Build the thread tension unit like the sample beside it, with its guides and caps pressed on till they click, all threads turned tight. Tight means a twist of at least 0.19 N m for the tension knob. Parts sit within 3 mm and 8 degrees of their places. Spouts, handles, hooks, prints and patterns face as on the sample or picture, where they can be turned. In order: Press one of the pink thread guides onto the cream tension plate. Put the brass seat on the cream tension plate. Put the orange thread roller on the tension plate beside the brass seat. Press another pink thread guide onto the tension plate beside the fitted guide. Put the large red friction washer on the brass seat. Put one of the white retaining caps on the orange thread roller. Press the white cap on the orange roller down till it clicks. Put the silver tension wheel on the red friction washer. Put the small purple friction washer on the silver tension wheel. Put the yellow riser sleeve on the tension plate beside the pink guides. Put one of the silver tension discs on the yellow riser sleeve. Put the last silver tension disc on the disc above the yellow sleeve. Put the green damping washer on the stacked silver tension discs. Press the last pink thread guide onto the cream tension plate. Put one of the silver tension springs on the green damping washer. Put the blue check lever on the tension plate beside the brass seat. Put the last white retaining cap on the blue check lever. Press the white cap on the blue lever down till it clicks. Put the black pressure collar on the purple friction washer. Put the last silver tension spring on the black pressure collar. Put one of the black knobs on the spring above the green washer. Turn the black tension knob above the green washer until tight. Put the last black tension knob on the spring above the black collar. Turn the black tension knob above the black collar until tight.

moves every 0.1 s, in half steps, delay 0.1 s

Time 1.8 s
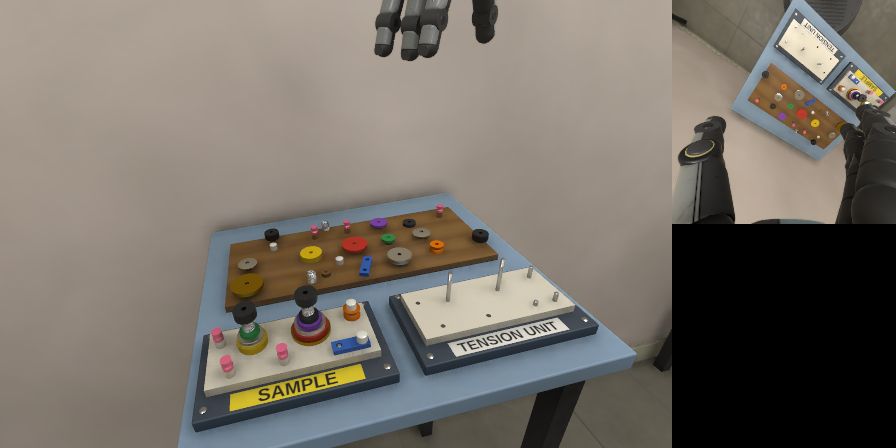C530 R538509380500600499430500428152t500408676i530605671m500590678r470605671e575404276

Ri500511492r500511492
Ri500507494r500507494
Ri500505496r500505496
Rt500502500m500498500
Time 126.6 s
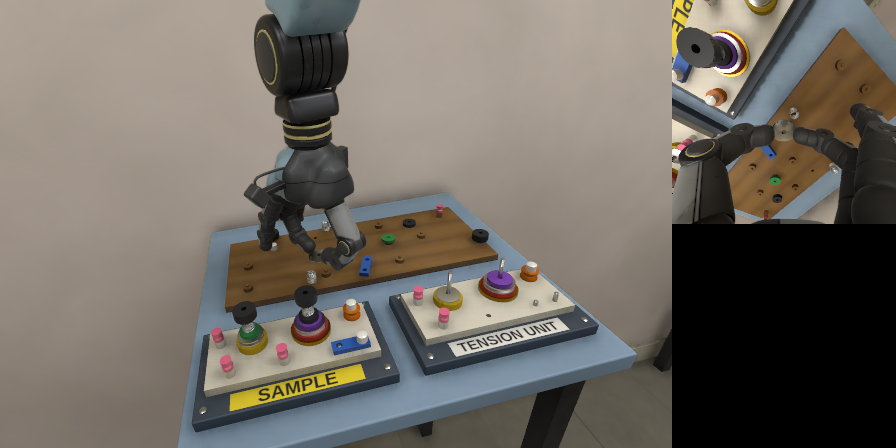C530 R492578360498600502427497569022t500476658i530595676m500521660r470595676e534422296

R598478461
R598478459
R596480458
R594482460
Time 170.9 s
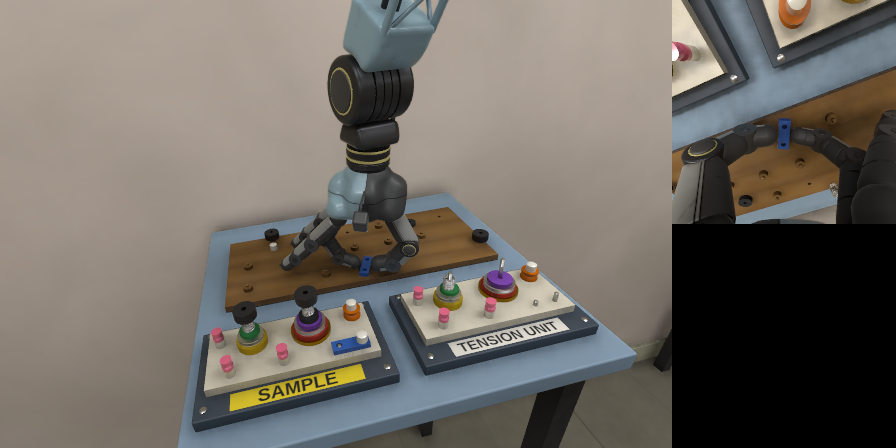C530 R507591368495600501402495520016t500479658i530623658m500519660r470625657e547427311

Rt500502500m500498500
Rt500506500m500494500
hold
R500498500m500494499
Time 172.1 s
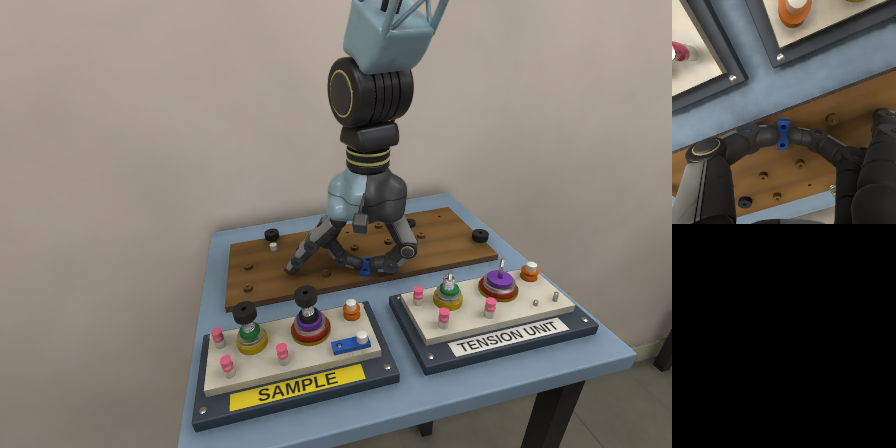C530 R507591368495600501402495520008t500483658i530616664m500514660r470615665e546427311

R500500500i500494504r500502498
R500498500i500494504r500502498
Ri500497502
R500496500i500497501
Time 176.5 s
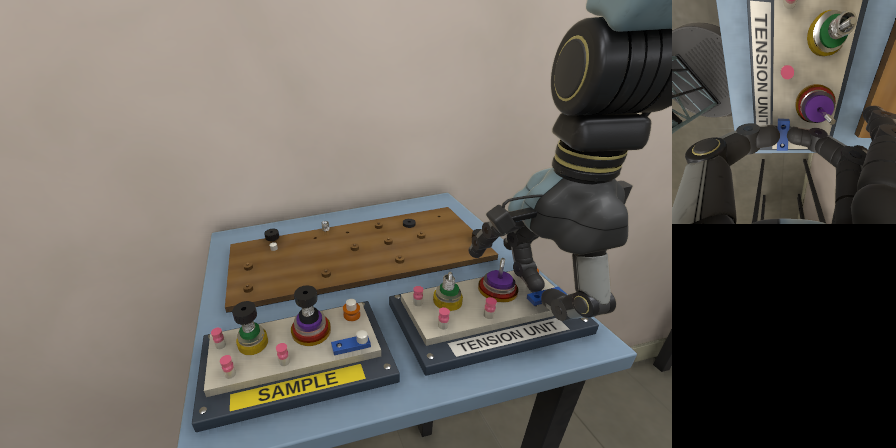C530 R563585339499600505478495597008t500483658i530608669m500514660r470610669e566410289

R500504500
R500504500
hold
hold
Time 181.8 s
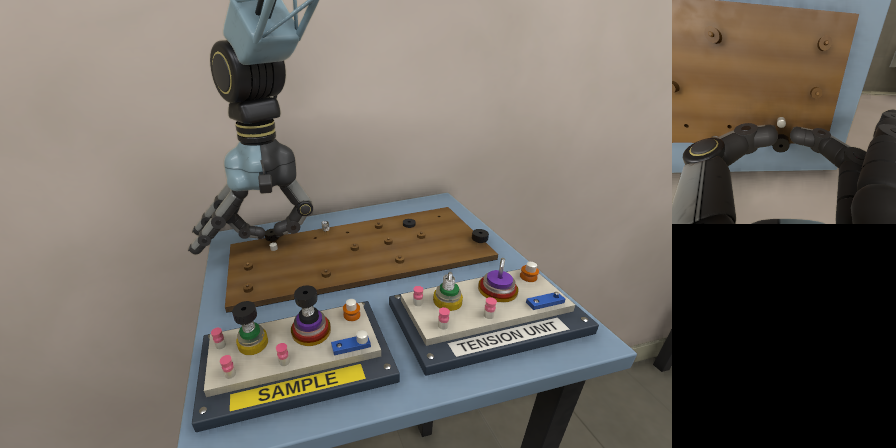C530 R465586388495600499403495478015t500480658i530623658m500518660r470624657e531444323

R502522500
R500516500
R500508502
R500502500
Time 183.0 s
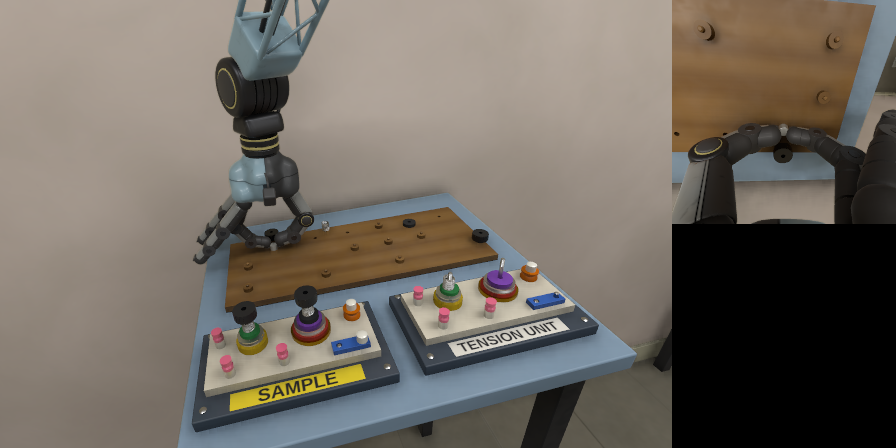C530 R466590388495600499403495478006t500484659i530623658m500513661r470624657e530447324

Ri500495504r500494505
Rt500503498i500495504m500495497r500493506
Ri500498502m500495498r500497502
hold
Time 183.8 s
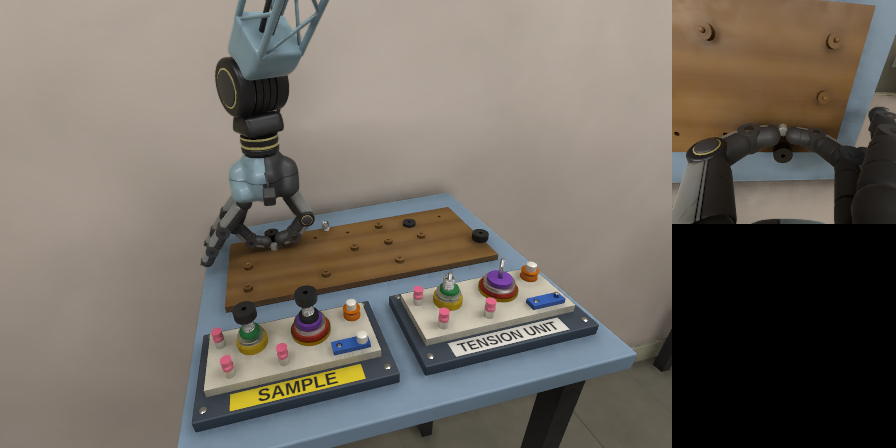C530 R466590388495600499403495478006t500483658i530613666m500512661r470612667e530447324

R523480490500496500500r500496502
R548474478500492500500
R571474466500486500500
R590472458500484500500i500498501r500498501
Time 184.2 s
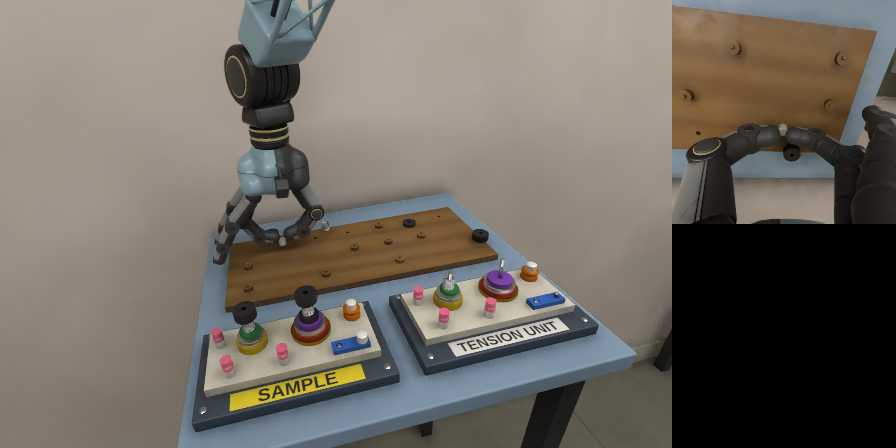C530 R473586385495600499404495474006t500483658i530607670m500512661r470607670e534442322

R596474454500482500500
R599474453498482500500
R601474453498482498500
R601474453498482498500
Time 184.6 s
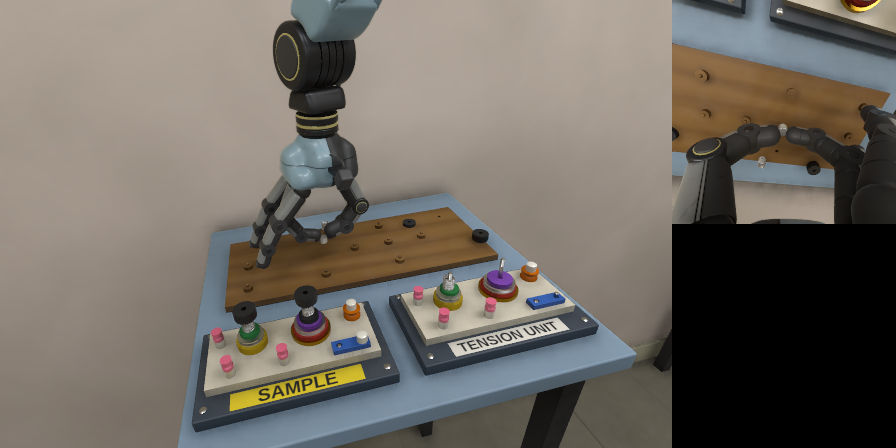C530 R493580376495600499408494462006t500483658i530605670m500512661r470606670e548430316

R599476451498482498500
R601476453498482500500
R601476453498482500500
R601474453498482498500
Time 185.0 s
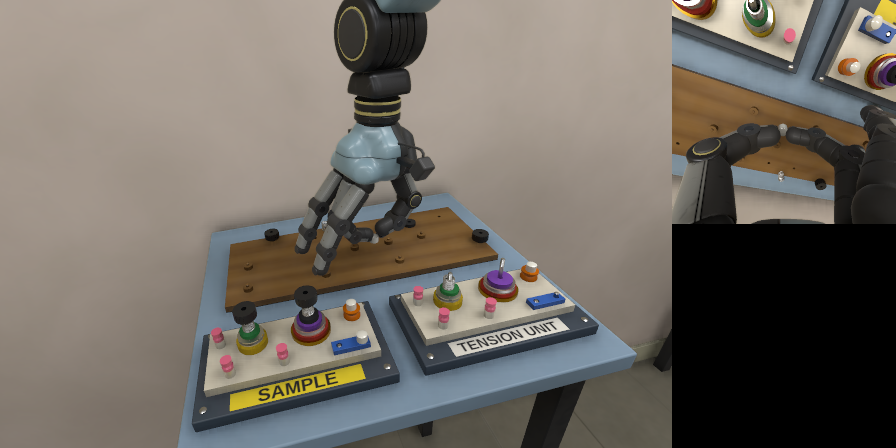C530 R513575366495600498414494450006t500483658i530605670m500512661r470606670e561420307

R599474453498480498500
R598476455498482498500
R601476453498482500500
R599474453500482500500
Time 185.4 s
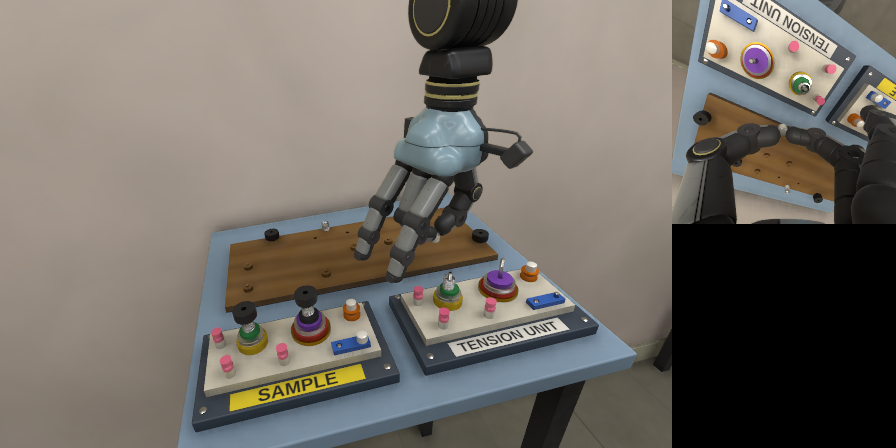C530 R534570356496600497421495439006t500483658i530605670m500512661r470606670e574412296

R599474453500482498500
R601480453498482498500
R599490453498482498500
R590518458498482498500
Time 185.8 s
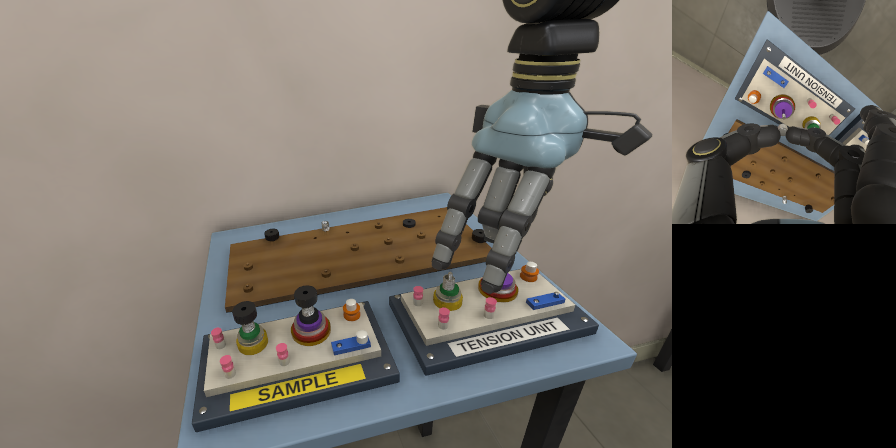C530 R555565346496600497430495428006t500483658i530605670m500512661r470606670e582406282

R573546464498484498500
R548566480498488498500
R525568492500492500500
R506552497500496500500
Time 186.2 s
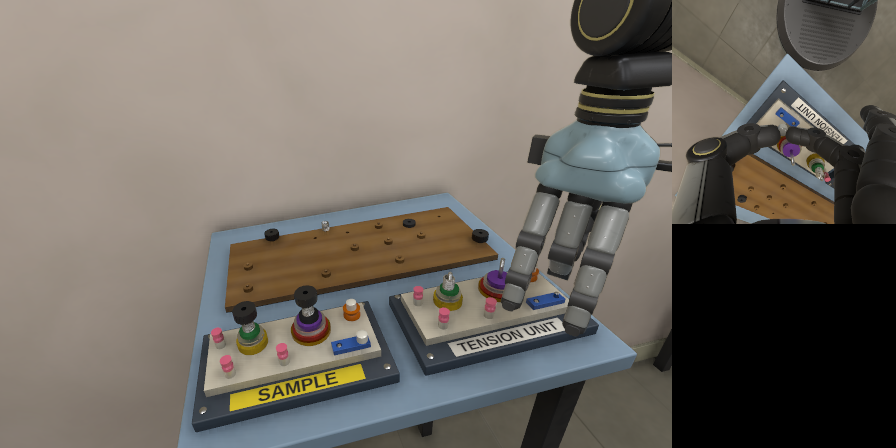C530 R568575340496600496438495422006t500483658i530605670m500512661r470606670e587406283

R500534498
R498514500
R500504500
hold
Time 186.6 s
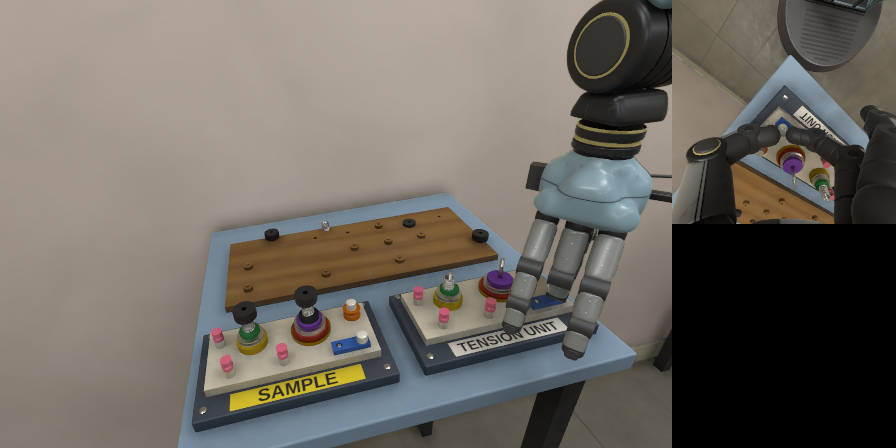C530 R568581340496600496439494421006t500483658i530605670m500512661r470606670e588410291

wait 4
R498502500
R496504500
R496506502
R498506502
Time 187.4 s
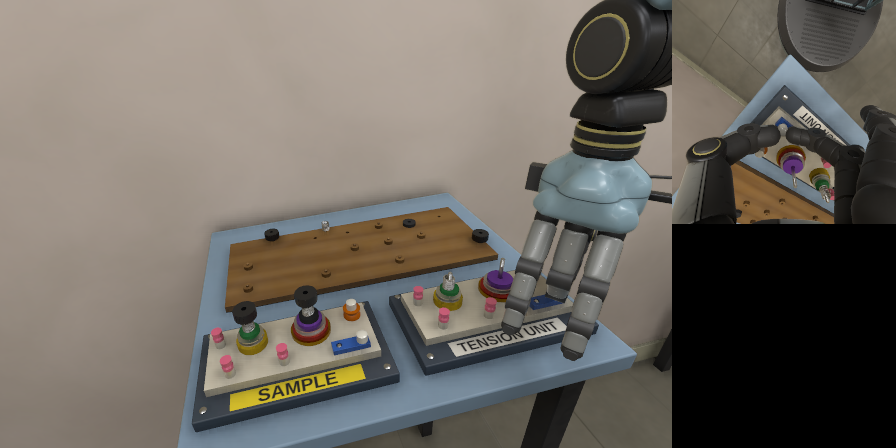C530 R568582340496600496439494421006t500483658i530605670m500512661r470606670e588410291

R498504500
R500504500
R500506500
R500506500
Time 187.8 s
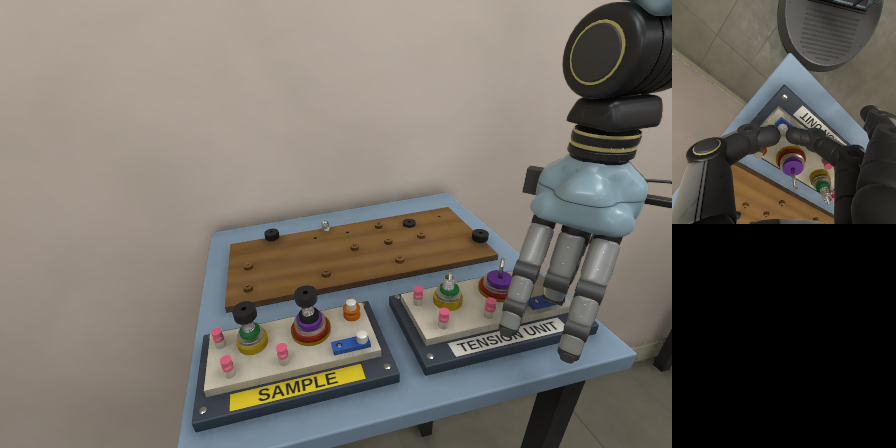C530 R568583340496600496439494421006t500483658i530605670m500512661r470606670e588410293

R500506500
R500504498
R500506500
R500500500
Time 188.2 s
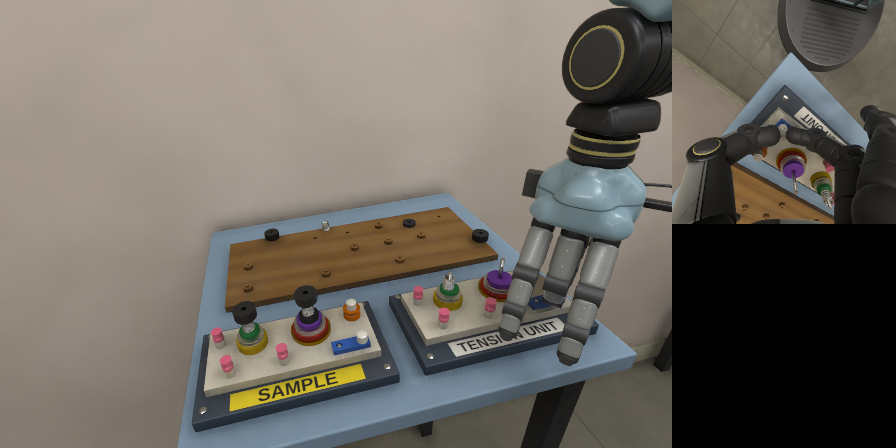C530 R568584340496600496439495421006t500483658i530605670m500512661r470606670e588411294

hold
hold
hold
hold
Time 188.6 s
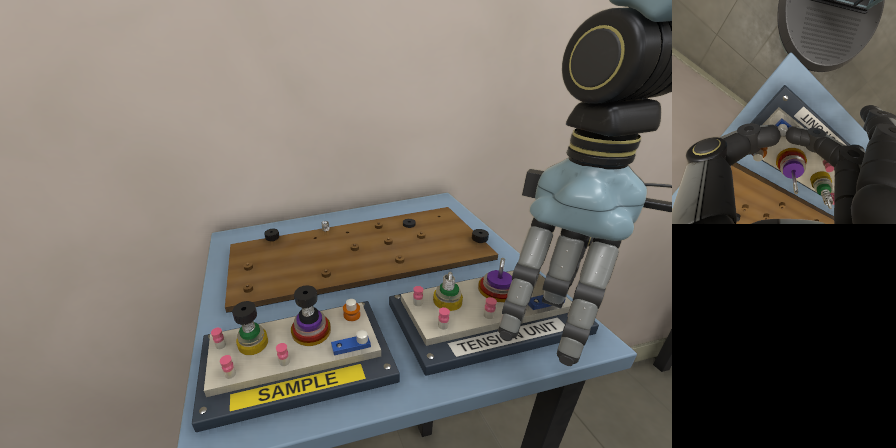C530 R568584340496600496439494421006t500483658i530605670m500512661r470606670e588411294

hold
Rt500501500m500497499
R500498500t500501500m500499500
R500492500t500499500m500501500
R500488502
Rt500498500m500502500
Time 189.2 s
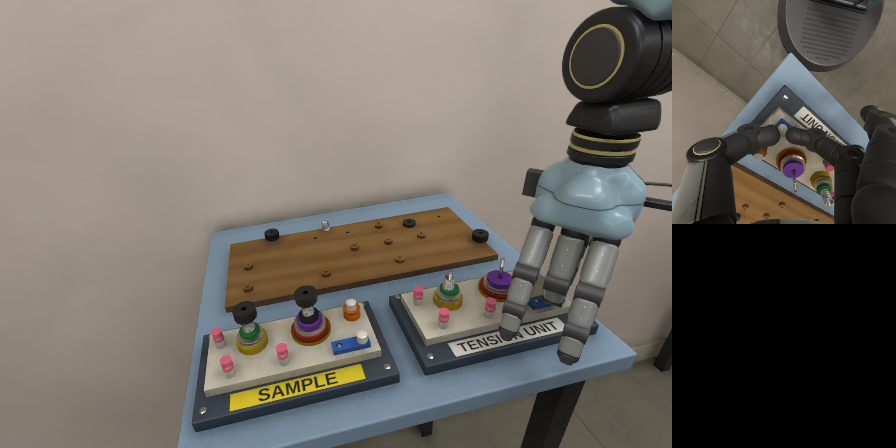C530 R568583340496600496439494421006t500483658i530605670m500512661r470606670e588411293

Rt500499500i500509495m500502500r500508495
Rt500501500i500514491r500513492
Rt500505500i500517487m500495499r500518487
Rt500506500m500494499
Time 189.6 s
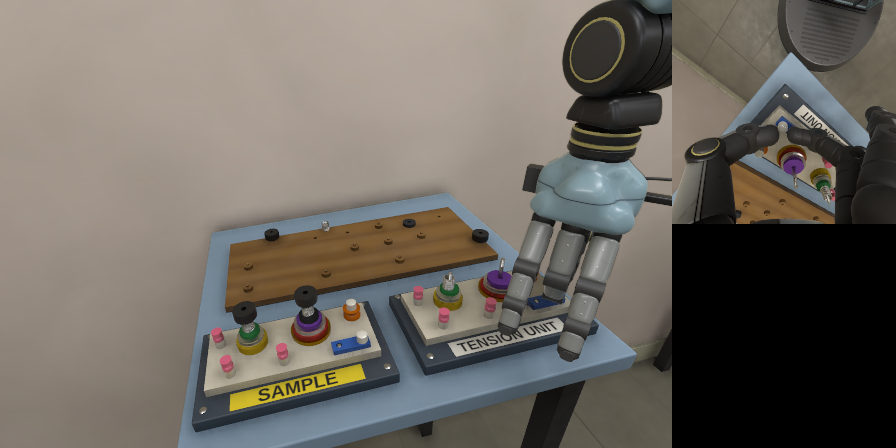C530 R568582340496600496439494421009t500482658i530613666m500514661r470613666e588410292

Rt500505500
Rt500505500i500503498m500496500r500502498
R500502500t500504500
R500506500t500501499m500498499
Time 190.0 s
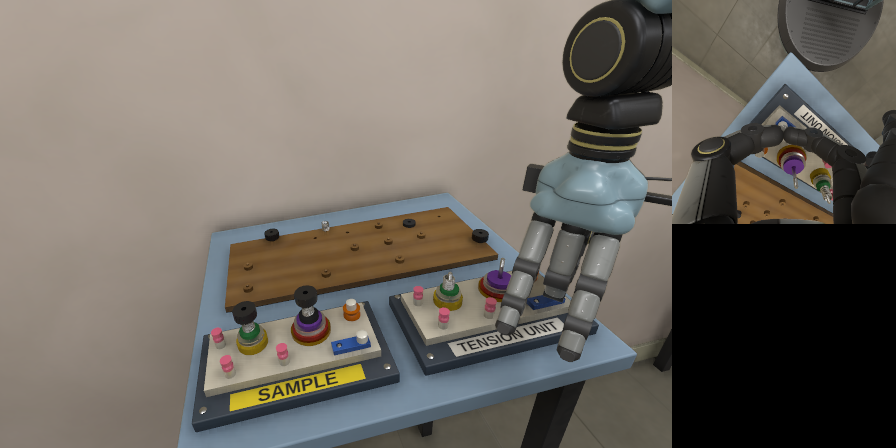C530 R568582340496600496439494421000t500488658i530624657m500509660r470624657e588410292

R500510500t500501498i500494505m500496497r500498501
R500512500t500503498m500493496r500498502
R500516500t500507496i500493506m500487493r500496503
R498518498t500510495i500492506m500483490r500496503
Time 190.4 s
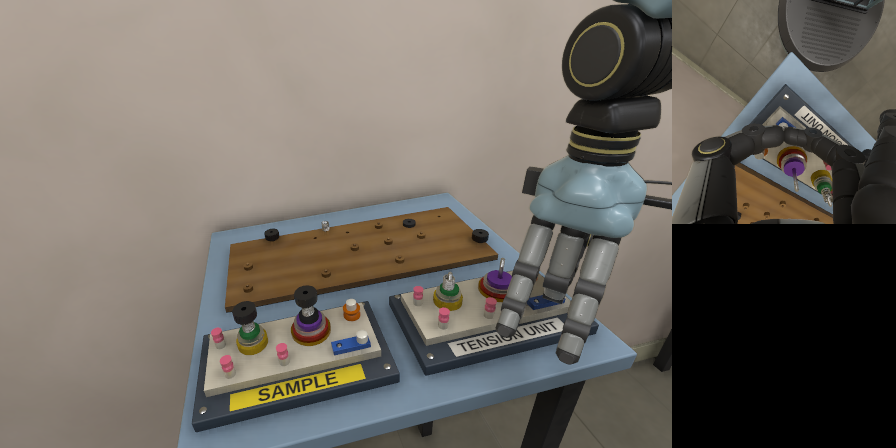C530 R568583340496600496439495421000t500489656i530621660m500508659r470619662e588411294

R498520498i500492506m500484492r500494505
R500522500i500492506r500496503
R500524500i500492505r500497502
Ri500492505r500497502
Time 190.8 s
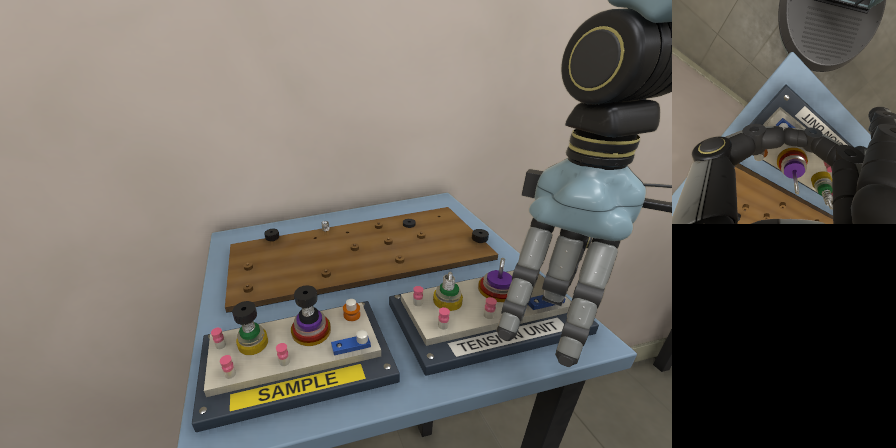C530 R568584340496600496439495421000t500490655i530612667m500508657r470612668e588411295

R498518498i500492505
R498510498i500492505r500497502
R498502498t500507498i500496502m500485494r500499500
R498494498t500501500i500508495m500495498r500507495
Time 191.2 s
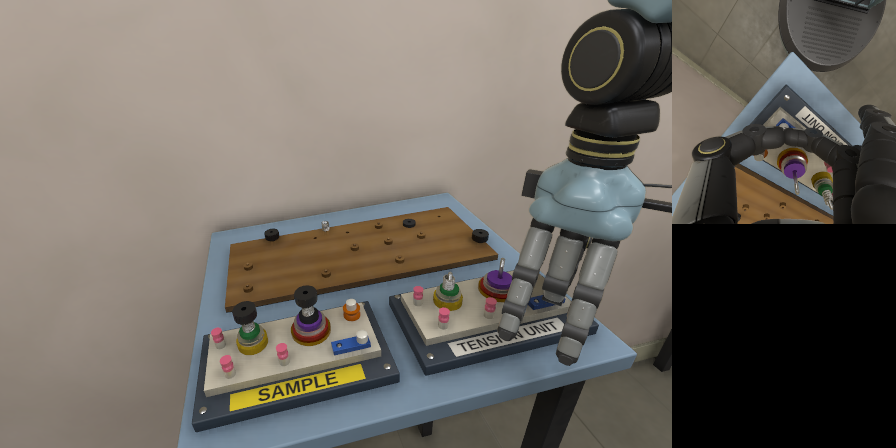C530 R568584340496600496439495421000t500490655i530603673m500508657r470609670e588411294

R500492498t500493502i500516490m500507501r500514489
R500496500t500491502i500516489m500511502r500516488
R500504500i500513490r500510492
R500510502i500505496r500506495
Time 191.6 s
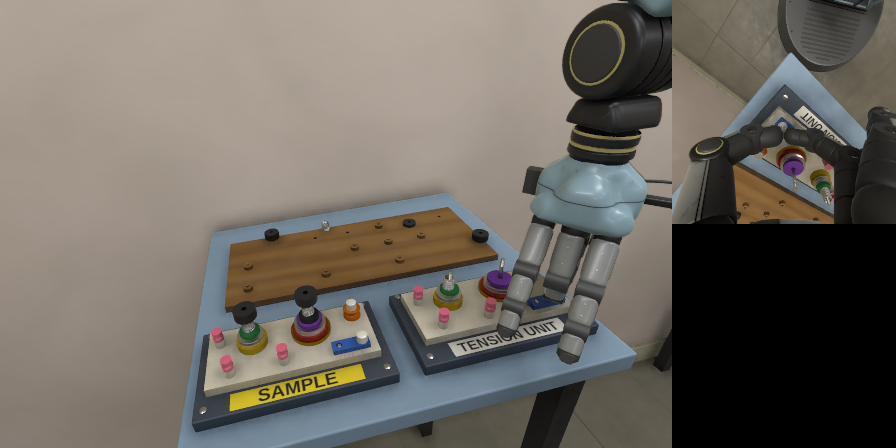C530 R568583340496600496439494421004t500485657i530616665m500512659r470619662e588411293

R500510500m500502500r500502498
R500506500i500505496
Rt500499500i500505495
hold
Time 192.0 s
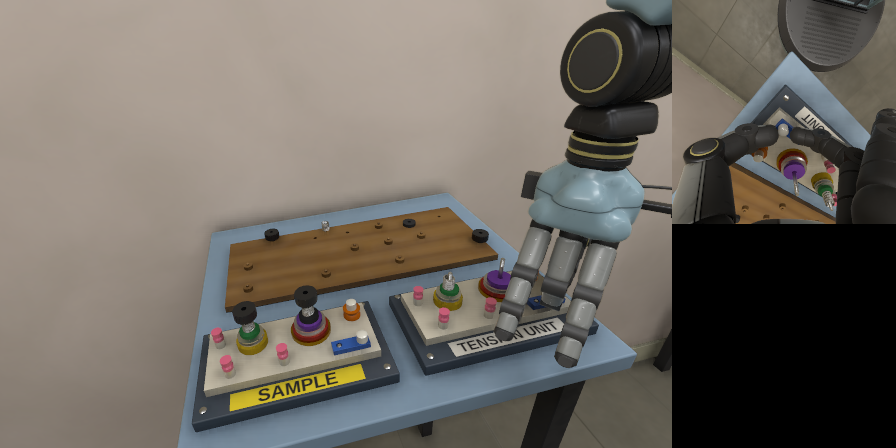C530 R568584340496600496439494421014t500481658i530620661m500518660r470624657e588411295

Ri500504496
Rt500504500m500497500
Rt500505500m500495500
hold
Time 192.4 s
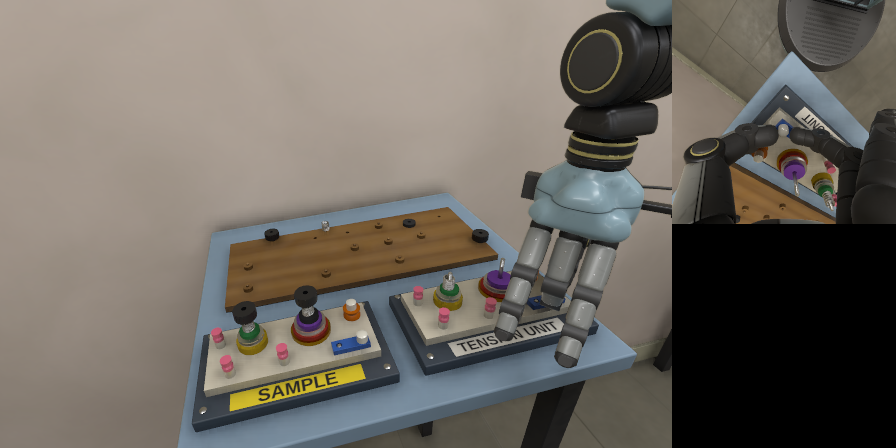C530 R568584340496600496439494421011t500482658i530620661m500516660r470625657e588411295

Rt500504500i500504496m500495500
Rt500500499m500499499
Rt500501498i500502498m500496497r500497503
Rt500502498i500500499m500495497r500493506
Ri500499501r500493506
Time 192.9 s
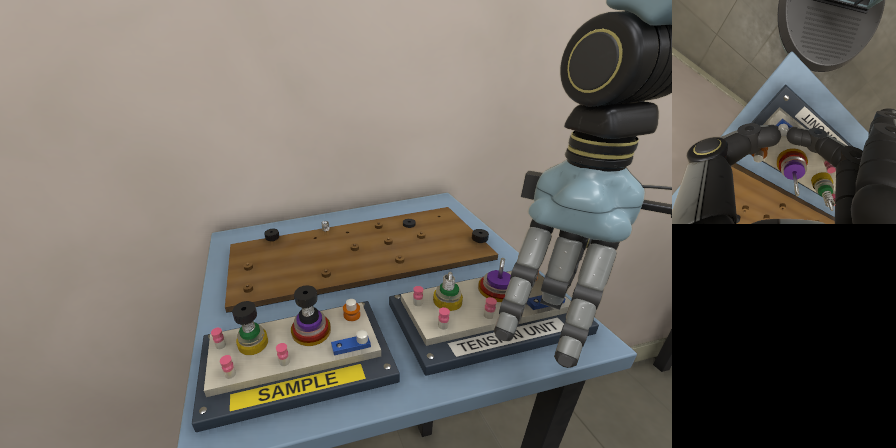C530 R568584340496600496439494421006t500484658i530619662m500513659r470624658e588411295

Ri500499501r500493506
R500498500r500494505
R500496500i500499500r500496503
Rt500503499r500499500
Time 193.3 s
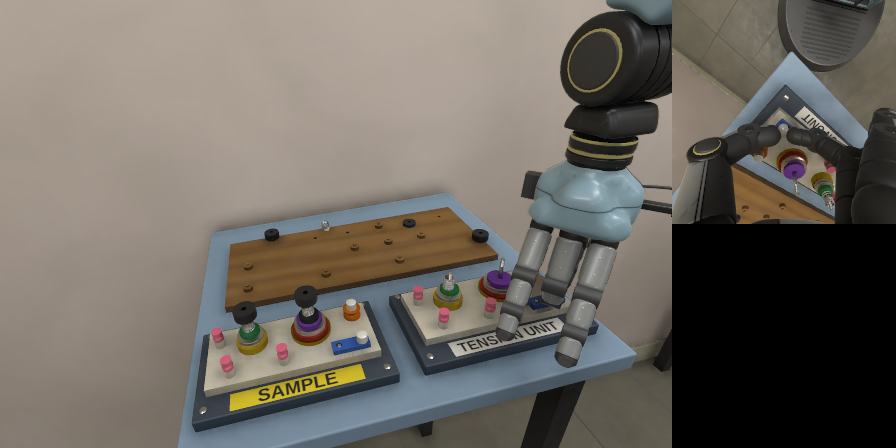C530 R568584340496600496439494421006t500484658i530617664m500513660r470615665e588411295

Rt500504498i500498501m500494497r500499500
Ri500492505r500496503
Rt500505497m500493496r500492505
Rt500502498i500498502m500496498r500497502
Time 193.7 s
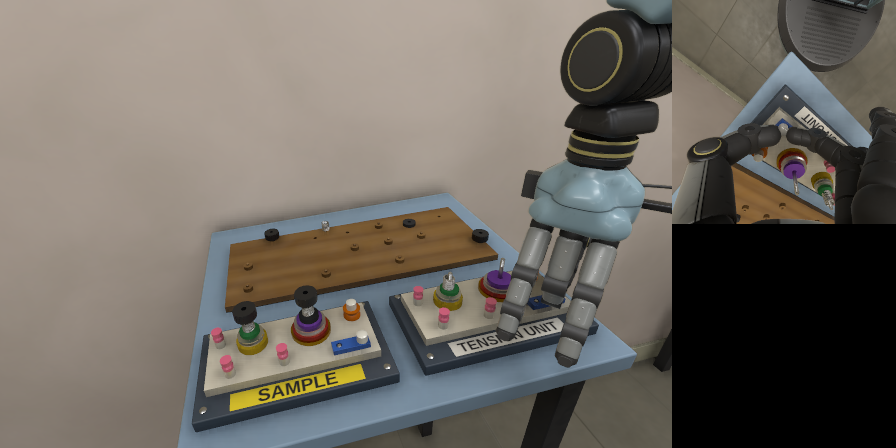C530 R568584340496600496439494421006t500484658i530611667m500513660r470612667e588411294

R500500500t500499500i500506496m500499500r500503497
Ri500506496m500501500r500506496
Rt500499500
Rt500498500m500502500
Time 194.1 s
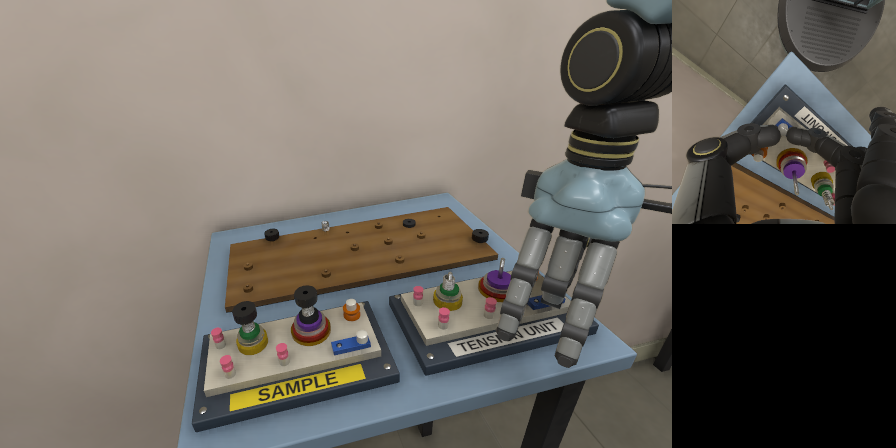C530 R568584340496600496439494421007t500483658i530615665m500513660r470614666e588411294

Rt500497500i500504497m500504500r500504497
Rt500497500i500507495r500507494
Ri500507494r500508493
R500494500t500498500i500505495m500502500r500507495
R500482500t500495500i500504497m500505500
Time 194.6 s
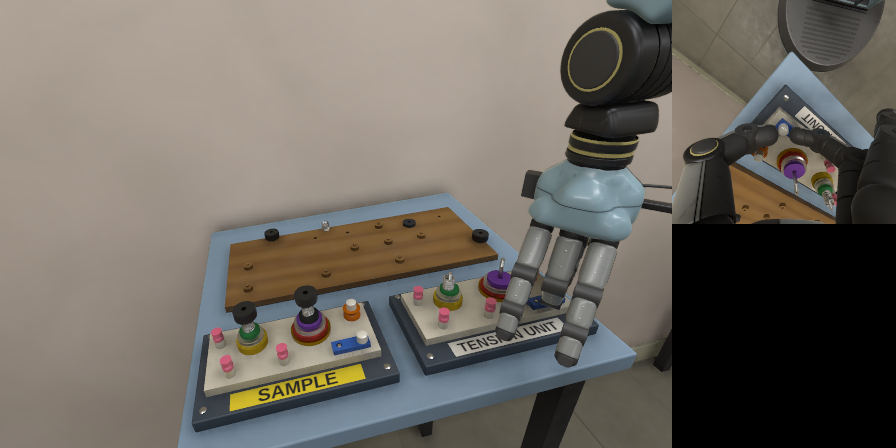C530 R568584340496600496439494421013t500480658i530621661m500517660r470620661e588411294

R498458502500504498500t500494500m500506500r500502498
R495432506500514498500r500501499
R484424525500530500500
R469436551500544500500
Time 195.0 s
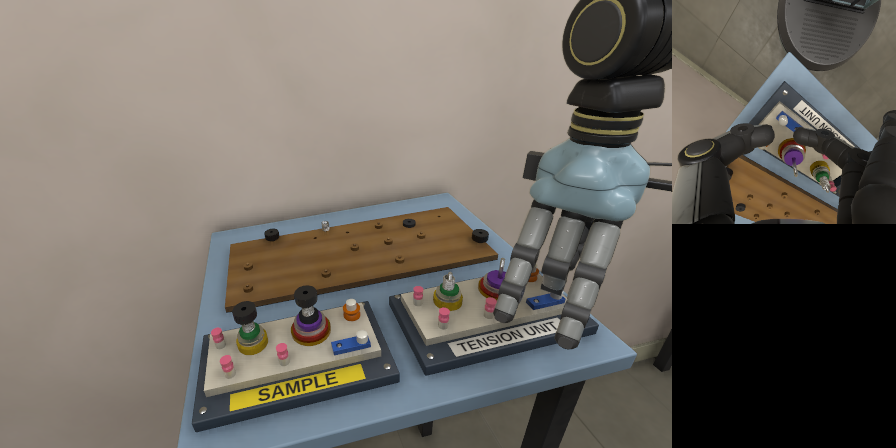C530 R567576341497600496436495424024t500476658i530625657m500522660r470624658e587408286

R457466576500554500500
R450498588500556500500
R448520592500556500500
R446530592500556500500
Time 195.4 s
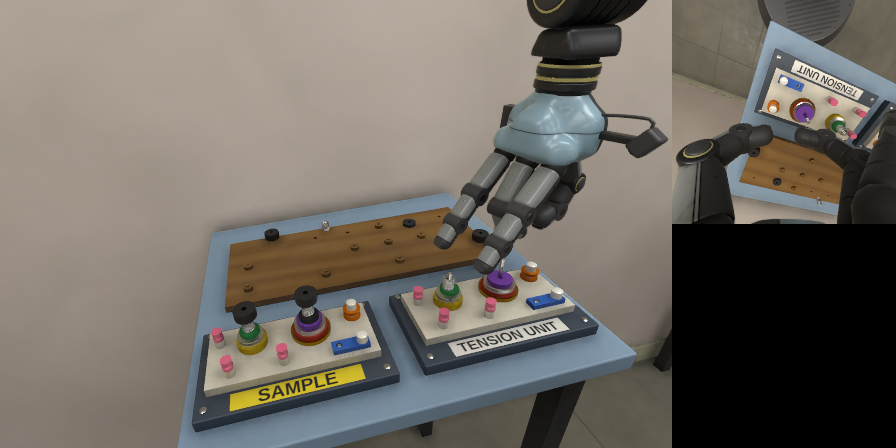C530 R559568354496600498413496451026t500475658i530625657m500523660r470625657e583408287

R446532592502556500500
R448532590502556500500
R448532592502556500500
R446532592502556500500
